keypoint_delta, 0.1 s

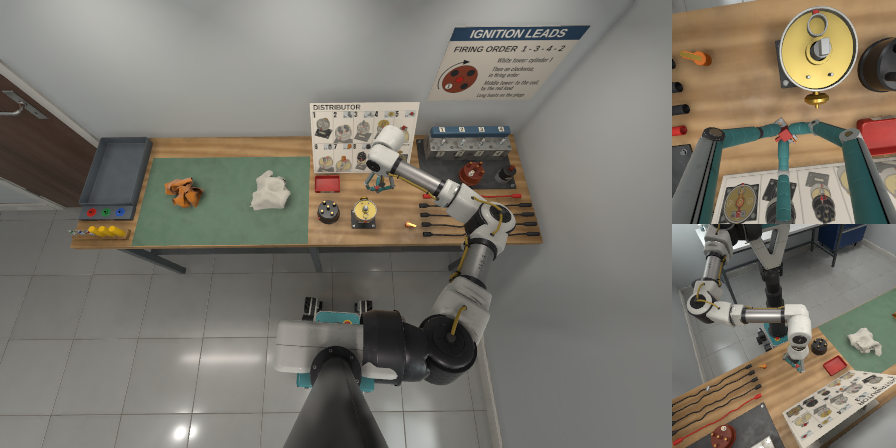R 160 1019 548, 0 100 0, -80 0 60, 12, tips 0 -12 199, 12 7 199, -11 6 199. Base. Camera 1922, 0 93 36, 100 0 0

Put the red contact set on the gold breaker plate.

R495482493483500500516500497t500507498i486494495m514493495 B500500500
